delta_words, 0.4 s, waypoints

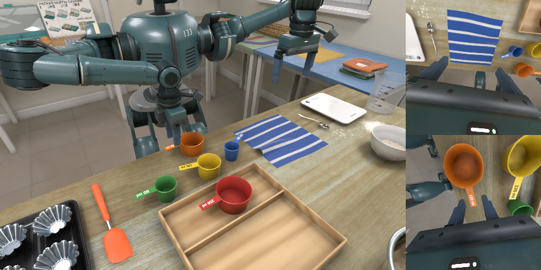R -97 443 580, 0 100 0, 53 0 -85, 38. L 271 285 687, 0 100 0, -91 0 -42, 110. Base. Camera 528, -1 60 80, 100 1 0

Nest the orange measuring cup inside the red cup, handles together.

R left 4 down 28 away 7 tipaway 0 L right 0 B500500500
